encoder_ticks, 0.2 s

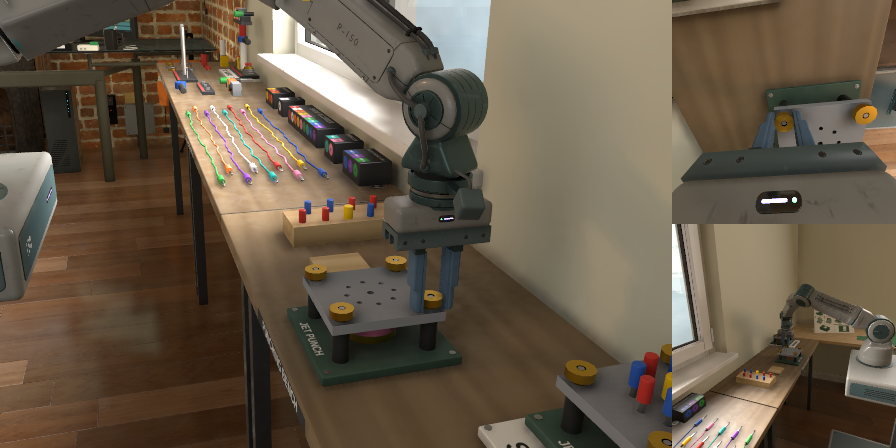R joints -4 65 -49 79 52 59 35, 621 -242 76, 0 -1 -100, -100 -1 0, 25. Torso joints 528. Base. Camera 328 -883 428, 25 90 -35, 97 -26 2
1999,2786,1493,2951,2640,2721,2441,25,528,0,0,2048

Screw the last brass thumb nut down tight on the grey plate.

1973,2812,1438,2955,2699,2755,2720,0,528,0,0,2048
